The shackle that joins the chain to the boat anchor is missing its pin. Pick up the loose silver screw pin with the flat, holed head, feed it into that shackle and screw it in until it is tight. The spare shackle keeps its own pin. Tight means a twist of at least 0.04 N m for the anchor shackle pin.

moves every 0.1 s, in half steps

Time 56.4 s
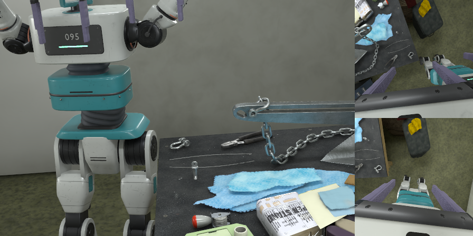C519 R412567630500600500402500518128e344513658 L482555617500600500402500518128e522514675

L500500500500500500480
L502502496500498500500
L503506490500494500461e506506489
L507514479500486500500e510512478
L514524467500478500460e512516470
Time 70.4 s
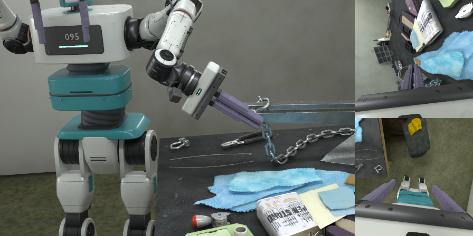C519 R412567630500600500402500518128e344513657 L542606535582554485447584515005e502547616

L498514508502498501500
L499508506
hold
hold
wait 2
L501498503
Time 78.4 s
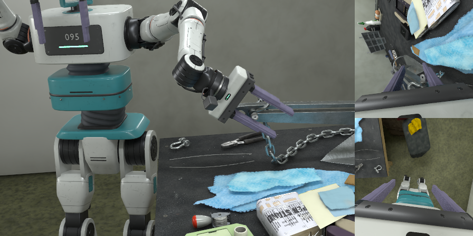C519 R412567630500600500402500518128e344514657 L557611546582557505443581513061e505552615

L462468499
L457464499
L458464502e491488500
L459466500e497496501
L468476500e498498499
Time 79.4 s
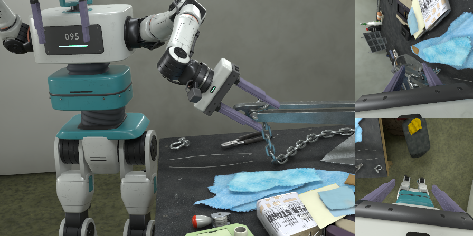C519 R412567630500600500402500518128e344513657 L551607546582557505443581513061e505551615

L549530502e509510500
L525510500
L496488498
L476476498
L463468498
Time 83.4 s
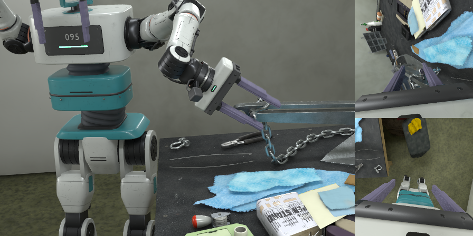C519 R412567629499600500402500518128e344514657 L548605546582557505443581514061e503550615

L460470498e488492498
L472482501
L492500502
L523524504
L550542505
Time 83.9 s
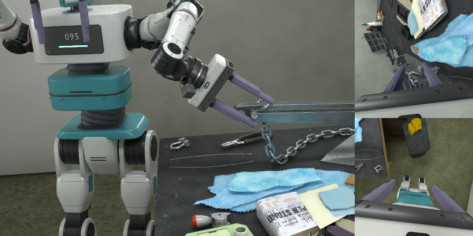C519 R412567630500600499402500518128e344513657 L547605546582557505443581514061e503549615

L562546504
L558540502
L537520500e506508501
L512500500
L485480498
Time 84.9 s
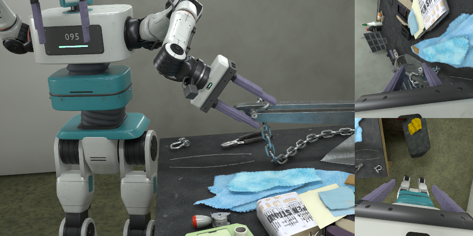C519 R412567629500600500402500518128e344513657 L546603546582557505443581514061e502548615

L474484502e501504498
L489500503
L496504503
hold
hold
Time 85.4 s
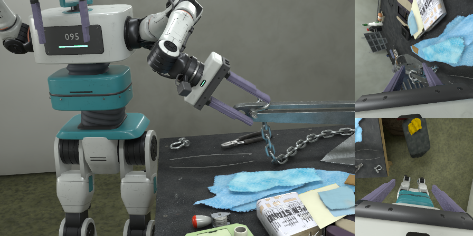C519 R412567630500600500402500518128e344513657 L543602546582557505443581514061e502549615

hold
L524520502
L551538503
L564544504
L559538501
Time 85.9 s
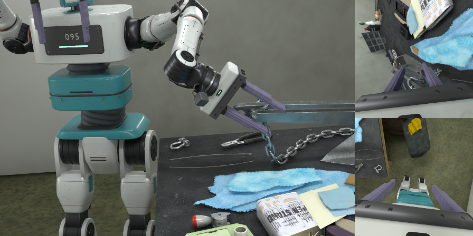C519 R413567630500600500402500518128e344513657 L554609546582557505443581514061e505552615

L537520500498502499500
L512498500
L487482499
L469472499
L458466497
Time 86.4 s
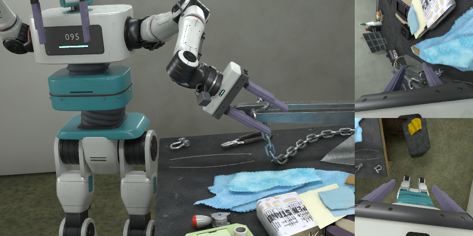C519 R413567629499600500402500518128e344514657 L553608546582557504443581514061e506552616

L455466498
L457466499
L461470501
L471486502
L484500505
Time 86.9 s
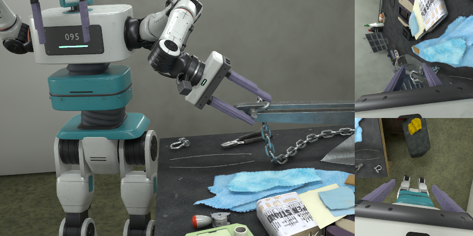C519 R412567629500600500402500518128e344513657 L544601545582557504443581513061e502547615

L493506505
hold
hold
hold
L498506499501504494500
L497510496502508485500e503508499
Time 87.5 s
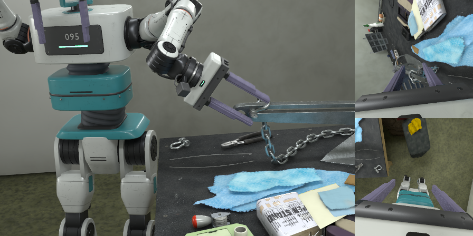C519 R412567630500600500402500518128e344513657 L543602546583555503445582515061e501548615

L496514495501512478500e504512497
L495516497499514472460e502512496
L496514498499514477460e500508496
L496510498500510484460e499506497
L498506499500504491500e499508497
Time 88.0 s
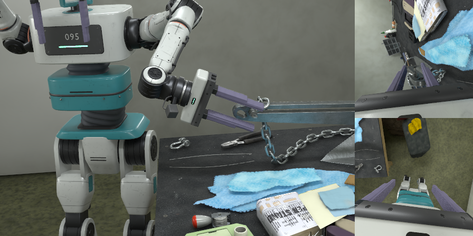C519 R412567630500600500402500518128e344513657 L542606545593537493465592520039e502550614

L498502499501502498477
L500498500500500500500
hold
hold
hold
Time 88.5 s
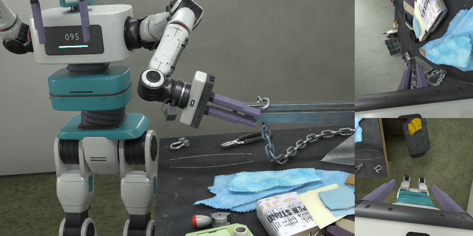C519 R412567630500600500402500518128e344514657 L542606545593536493466592520016e502551614

hold
L500500500500500500497
L500500500500500500496
hold
L500500500500500500497
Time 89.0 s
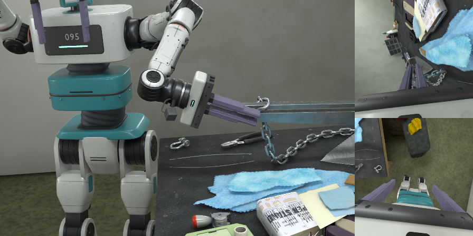C519 R412567630500600500402500518128e344514657 L542606545593536493466592520008e502551614

hold
L500500500500500500497
hold
hold
L500500500499498506500
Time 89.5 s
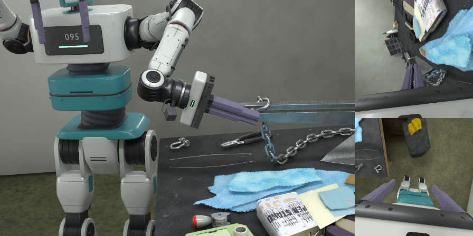C519 R412567630500600500402500518128e344514657 L542606545593536493466592520004e502551614

L500500500498496515500
L500500500497494521508
L500500500496494523500
L500500500496494523500
L500500500496494523500
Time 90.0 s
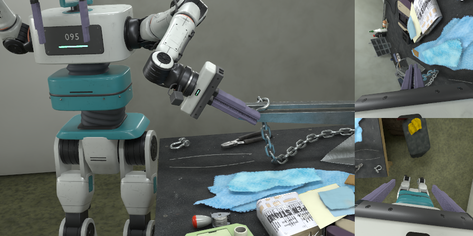C519 R412567630500600500402500518128e344514657 L542606545583555497446583515005e505549616

L500500500496494523500
L500500500496494523500
L500500500497496519508
L500500500500498509508
hold
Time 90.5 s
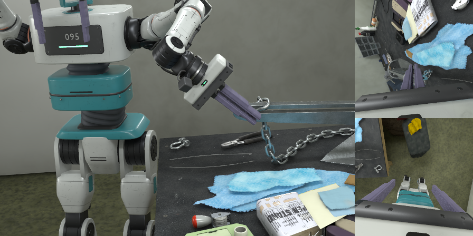C519 R412567630500600500402500518128e344514657 L541607545574567498434574511006e508548618

L501500498500500500508
hold
L501500498499500502525
hold
hold
L499500502
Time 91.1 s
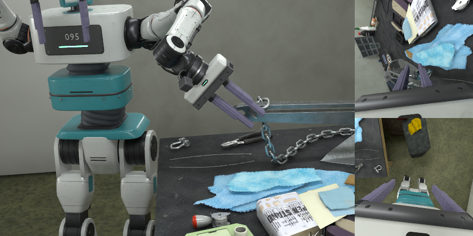C519 R412567630500600500402500518128e344514657 L542607545574567498433574511031e508548618

L496496500
L490492497
L481480494
L470466492498500504500
L462452499493502508500
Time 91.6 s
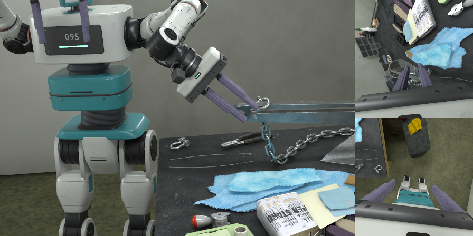C519 R412567629500600500402500518128e344514657 L536601544573569497432573510031e505546618

L456444510492502510500e512472520
L454440520494502511500e514468524
L453444527494502511500e514464528
L453446531492502510500e515466531
L454448534494502511500e513470530
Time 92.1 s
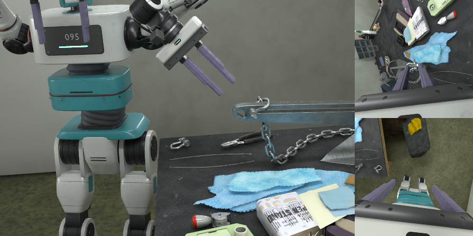C519 R412567630500600500402500518128e344514657 L523585550566575490426566507031e509537625

L455450532495502509540e509472525
L459458528495502509540
L470470522496502507540
L480480516498500504540
L489490508501500503540
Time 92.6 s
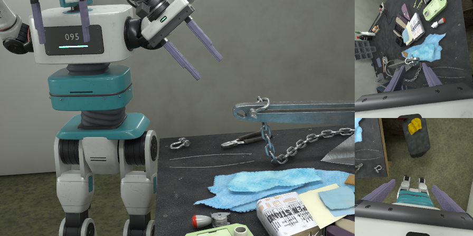C519 R412567630500600500402500518128e344514657 L515576557561578486422562506069e511531631

L495498502502500501540
L500500500500500500540
L502500501500500500540
L502500501500500500536
hold
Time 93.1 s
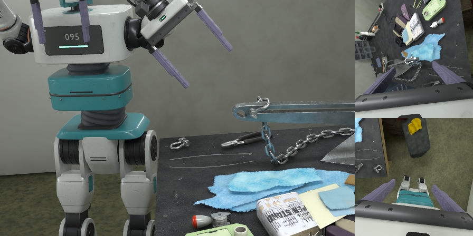C519 R412567630500600500402500518128e344514657 L515576557561578486422562506128e511531631

hold
hold
hold
hold
hold
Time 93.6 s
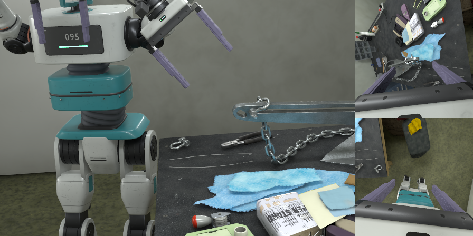C519 R412567630500600500402500518128e344514657 L515576557561578486422562506128e511531631

hold
hold
hold
hold
hold
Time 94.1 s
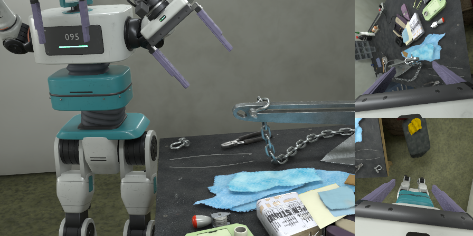C519 R412567630500600500402500518128e344514657 L515576557561578486422562506128e511531631

done
